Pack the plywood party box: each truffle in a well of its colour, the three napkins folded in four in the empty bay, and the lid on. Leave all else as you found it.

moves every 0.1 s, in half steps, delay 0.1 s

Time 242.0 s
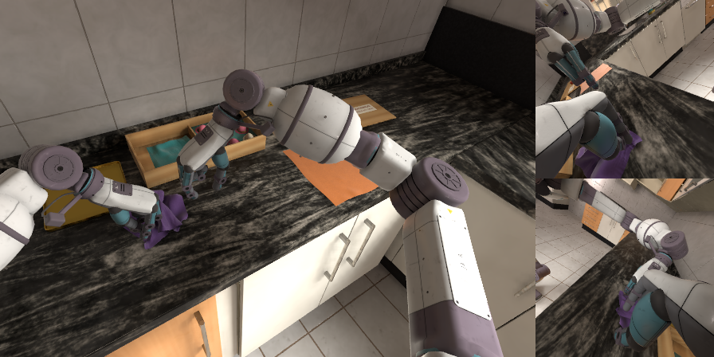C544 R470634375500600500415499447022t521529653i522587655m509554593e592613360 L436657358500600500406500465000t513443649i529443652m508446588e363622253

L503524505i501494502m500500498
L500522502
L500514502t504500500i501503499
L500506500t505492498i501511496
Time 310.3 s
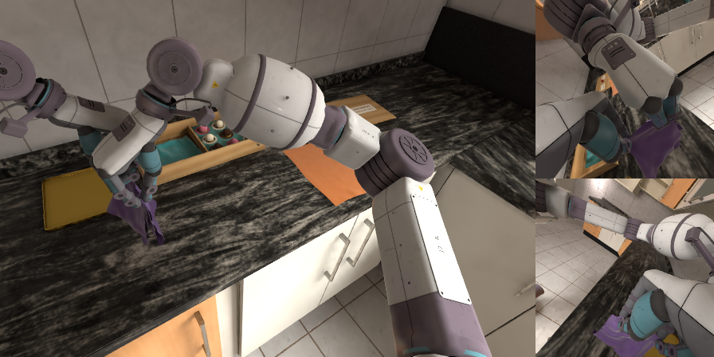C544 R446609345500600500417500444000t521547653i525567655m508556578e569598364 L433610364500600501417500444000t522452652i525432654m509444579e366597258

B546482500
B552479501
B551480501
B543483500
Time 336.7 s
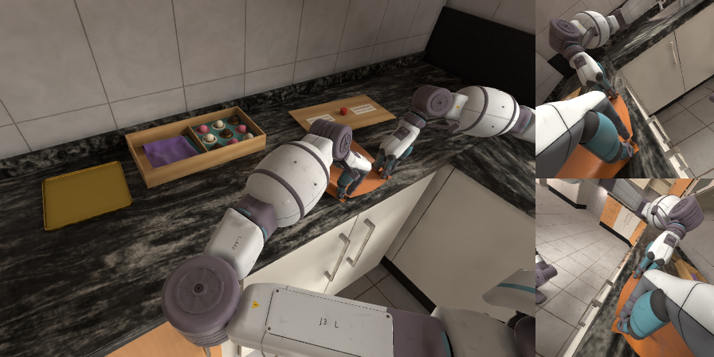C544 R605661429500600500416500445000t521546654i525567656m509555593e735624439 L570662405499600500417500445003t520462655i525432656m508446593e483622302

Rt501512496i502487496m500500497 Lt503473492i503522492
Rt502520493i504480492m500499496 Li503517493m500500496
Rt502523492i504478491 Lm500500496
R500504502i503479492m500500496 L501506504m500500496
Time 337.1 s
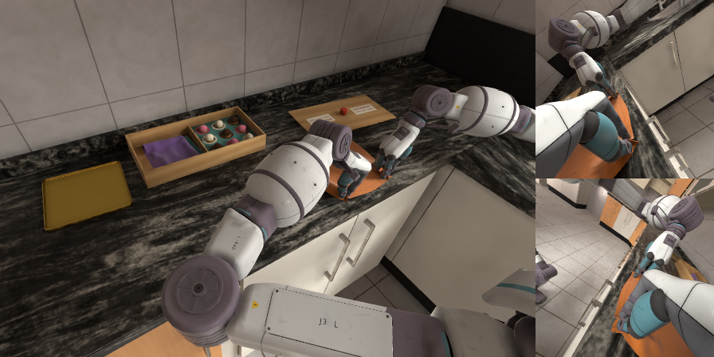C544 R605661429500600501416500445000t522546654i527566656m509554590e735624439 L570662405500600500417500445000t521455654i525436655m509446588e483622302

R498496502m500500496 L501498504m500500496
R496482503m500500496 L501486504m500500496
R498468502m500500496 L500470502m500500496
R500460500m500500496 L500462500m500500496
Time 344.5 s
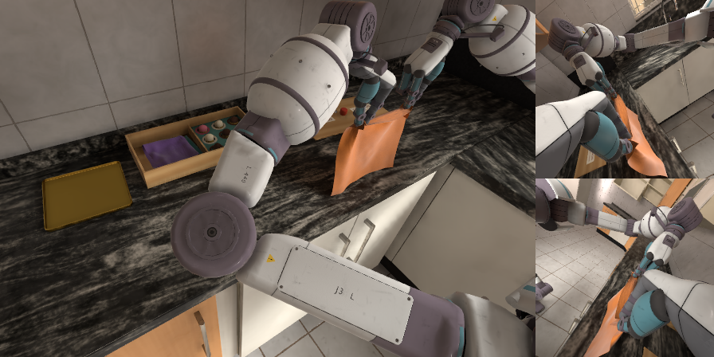C544 R601601436500600500417500445000t521546654i525565655m509555579e720597443 L566602412500600500416500445000t521455654i526436655m509444579e487597315

R476540535 L476538535e502514512
R477538537 L477538537
R477540537 L475540538
R475538538 L475538538
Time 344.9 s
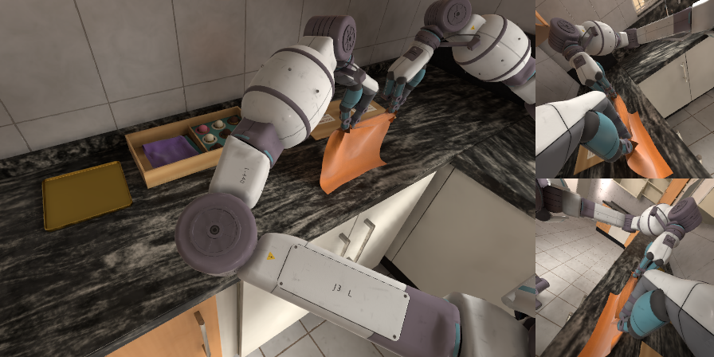C544 R596610443500600500417500445000t521546654i525565655m509555579e716602445 L561611420500600500416500445000t521455654i526436655m509444579e488600318

R474540536 L475538538
R476540535 L474540536
R477540537 L476540535e505512513
R477540537 L477538537
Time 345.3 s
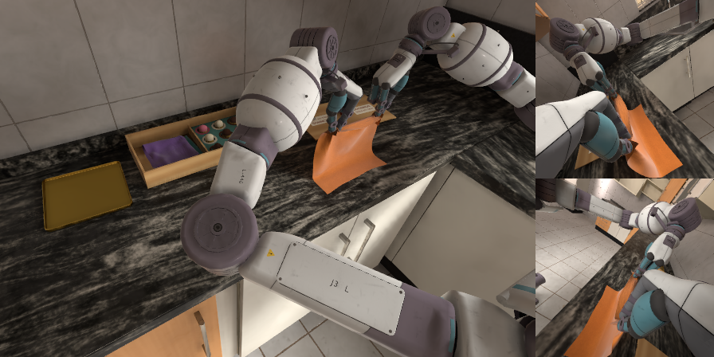C544 R591618451500600500416500445000t521546654i525565655m509555579e711605446 L555619428500600500416500445000t521455654i526436655m509444579e489605321

R476538535 L477538537
R474542536 L474542536
R475538538 L474538536
R478534533 L478534533
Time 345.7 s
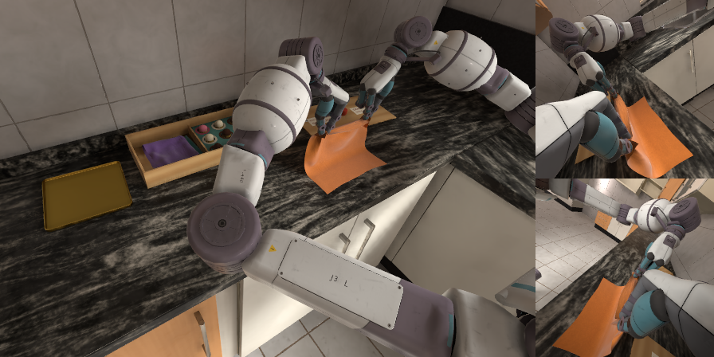C544 R586627459500600500417500445000t521546654i525565655m509555579e706609447 L550628436500600500416500445000t521455654i526436655m509444579e490609325

R483528526 L483528528
R487520519 L487522519e504504509
R492514512 L493514514e501500504
R497508507e498500500 L495506507
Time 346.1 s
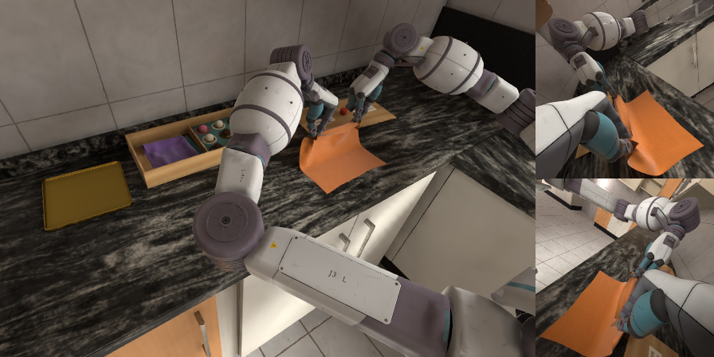C544 R582633465500600500417500445000t521546654i525565655m509555579e702611447 L546634442500600500416500445000t521455654i526436655m509444579e491611328

R498502502
hold
hold
hold
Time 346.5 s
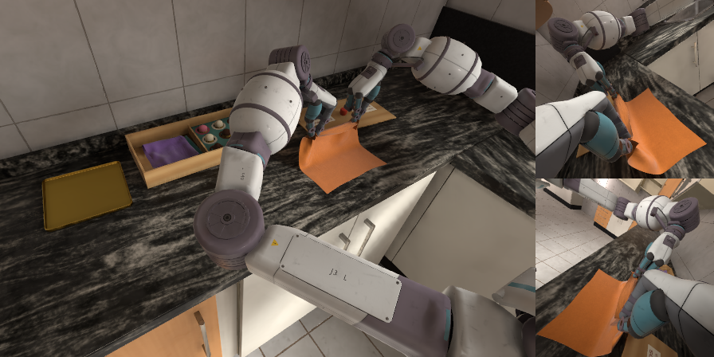C544 R581634466500600500416500445000t521546654i525565655m509555579e701611447 L546635443500600501416500445000t521455654i526436655m509444579e491611328

hold
hold
hold
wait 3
R507506493 L507504493
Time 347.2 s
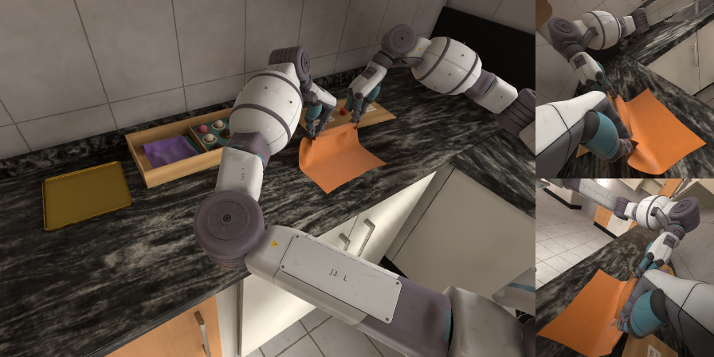C544 R581634466500600500416500445000t521546654i525565655m509555579e701611447 L546635443500600501416500445000t521455654i526436655m509444579e491611328

R513510483 L513510483
R521516473500498500500 L521516471
R526518468 L527518464500498500500
R530522466 L529520462
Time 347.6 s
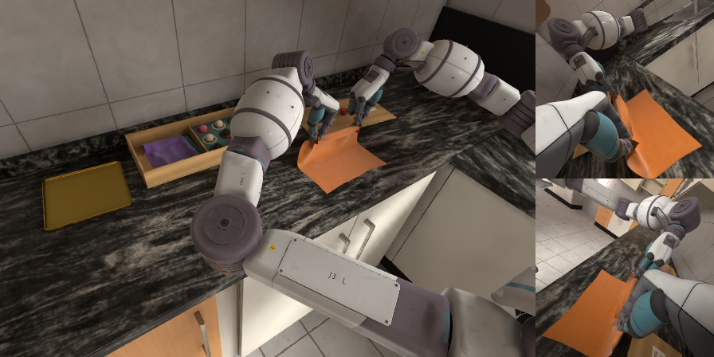C544 R584636463500600500417500445000t521546654i525565655m509555579e705612447 L548637440500600501416500445000t521455654i526436655m509444579e490612325

R529522464 L529522464
R528524466 L527524464500498498500
R526526468498498500500 L527526464
R523532471 L526530468e491508475
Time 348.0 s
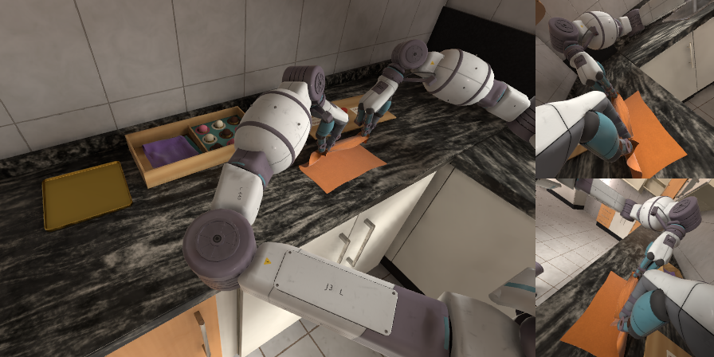C544 R590641455500600501417500444000t521546654i525565655m509555579e714616446 L554642431500600501417500444000t521455654i526436655m509444579e488615319

R521536473500498498500 L523536471
R520540476500498498500 L521540473500498500500
R520538476 L519542474
R520540476498498500500 L520542476
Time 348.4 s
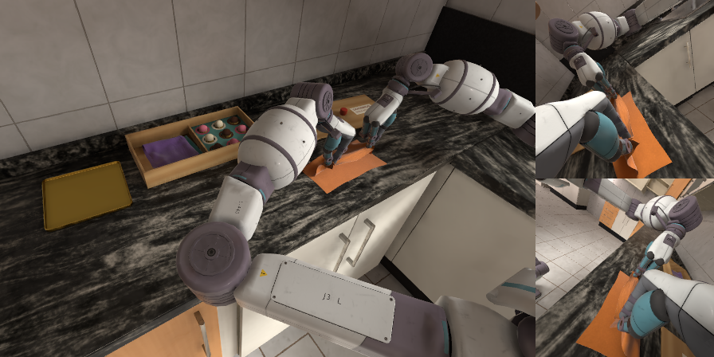C544 R594648449500600501418500443000t521546654i525565655m509555579e720619444 L560649425500600501418500443000t521455654i526436655m509444579e486617314

R518540476 L520540476
R515536483 L516538480
R511532485e517506495 L511532485500498500500e498506490
R506524491 L506526491
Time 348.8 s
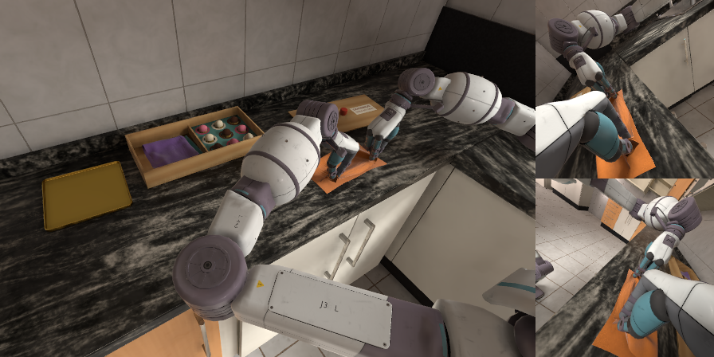C544 R598657445500600500418500442000t521546654i525565655m509555579e725624443 L564658420500600501418501443000t521455654i526436655m509444579e485622311

R504518497 L503520495
R500510500 L500512500
hold
hold
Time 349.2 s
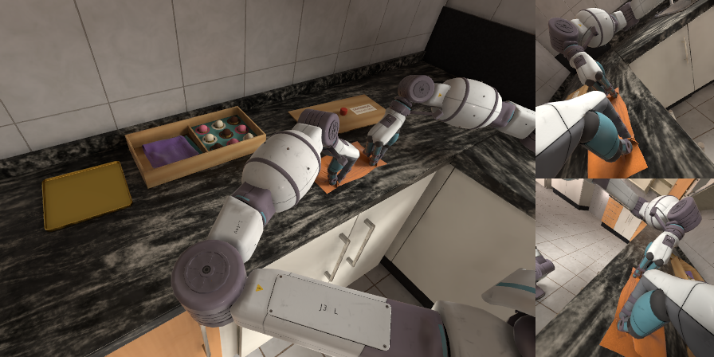C544 R599661443500600500418500442000t521546654i525565655m509555579e727624442 L565662419500600501419501442000t521455654i526436655m509444579e485622309

hold
R502502502t503519494i503483494m500500501 L498504498t502484494i502514494m500501501
R503502504t501505497i500499498m500499506 Lt501497498i499499499m500501506
R505500503t501489499i498516500m500498510 L496502499t501512500i497481501m500503510
R505500503t501483499i497523500m500500508 L493504497t500517500i496476500m500500509
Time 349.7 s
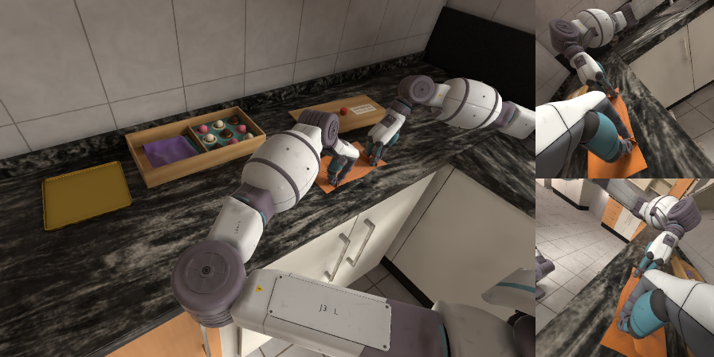C544 R600661444500600500418500442000t521546653i525566655m509555582e727624442 L564662418500600501419501442000t521454653i526435655m509445582e485623309

R505500503t501480500i497523499m500501508 L493502497t500518501i496476500m500499508
R503500504t500489500i499511499m500500503 L495504497t499509500i497481499m500500503
R503500504t500496500m500500503 L496504499t500503500i498488499m499500503
R505500503i500499500m500500502 L493502497i499494499
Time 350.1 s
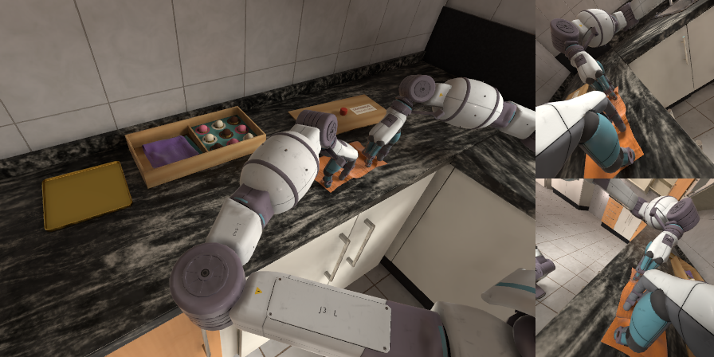C544 R600661444500600500418500442023t522528653i522588654m509554591e728624442 L563662418500600501419501442022t521470653i522409654m509445591e485623308

R505502503 L493502497t501496500i500498500m500500502
R505502503 L493502497t501490499i501507500m500500499
R503500504 L493502497t501485497i501514499m500500496
R503500504 Lt501482496i502518498
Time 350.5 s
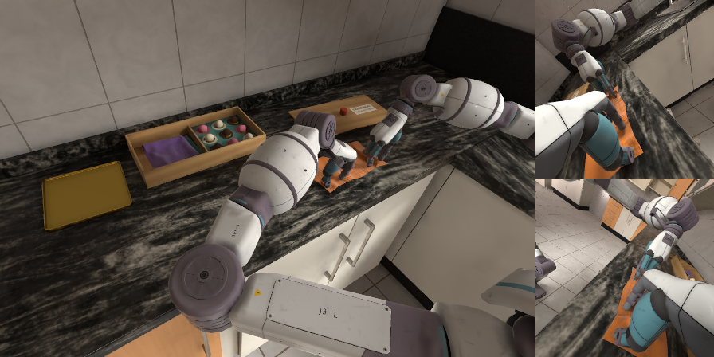C544 R601661445500600500418500442023t522528653i523588654m509554592e729625442 L562662417500600501419500442017t522464653i522409654m508446592e484623307

R505500503 L496500499m500500496
R505500503 L495500497t500495499i500505499m500500496
R505500503 L495500497t500501502i500499501m500500496
R504500501 L495500497t499504502i499496501m500500496
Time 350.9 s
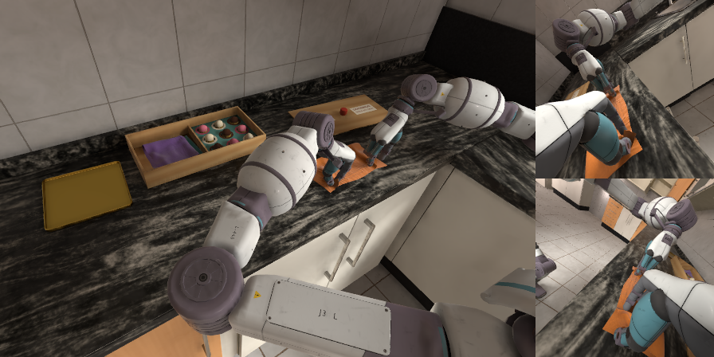C544 R602661446500600500418500442023t522528653i523588654m509555592e729624441 L561662417500600501419501442000t522450649i524423652m508445586e484623306

Lt499504502i499496501m500500496
Li499497501
Lt500503501i500498501m501500500
Li500497501m500500502
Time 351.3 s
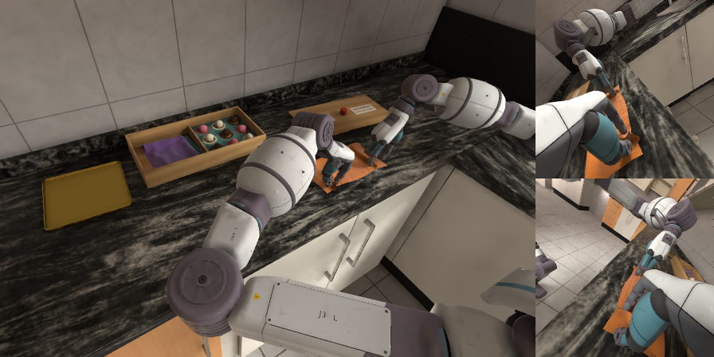C544 R603661446500600500418500442023t522528653i523588654m509555592e730624441 L561662416500600501419501442002t522454652i523419654m508445582e484623306

Lt500502501m500500504
Lt500502501m500500504
Lm500500504
Lm500500504
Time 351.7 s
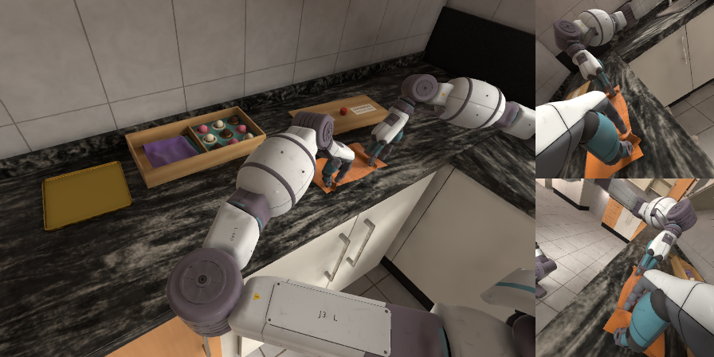C544 R603661446500600500418500442023t522528653i523588654m509555592e730624441 L561662416500600501419501442005t521457653i523417654m509446586e484623306

R500498502 L500496500
R500492502 L500484500i499498500m500500502
R500484500 L499472504t500501500m500500502
R500476498 L493466516t500510500i500501500m500500503
